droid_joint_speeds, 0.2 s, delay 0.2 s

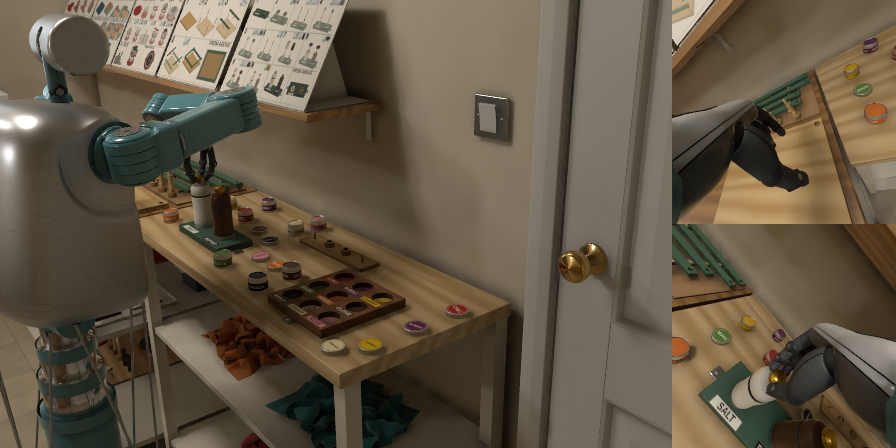R joints 106 1 -95 98 59 -92 103, 485 68 158, 1 0 -100, 100 -9 1, 15, tips 14 24 124, 26 53 125, 6 57 125. L joints 6 65 25 128 65 -87 33, 428 400 174, 1 -10 -100, -99 -10 0, 43, tips 15 -7 125, 15 -86 125, 6 -44 74. Torso joints 265. Base. Camera -679 -1354 656, 73 60 -34, 63 -78 -4

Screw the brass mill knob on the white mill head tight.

[-0.02, -0.18, 0.03, -0.21, 0.08, -0.29, 0.34, 1.00, 0.000, 0.000, 0.000, 0.000, 0.000, 0.000, 0.000, 0.000, 0.000, -0.01, -0.01, 0.02, 0.00, 0.00, 0.00, -0.01, 0.55, 0.000, 0.000, 0.000, 0.000, 0.000, 0.000, 0.000, 0.000, 0.000, 0.000, 0.001, -0.001, 0.00]
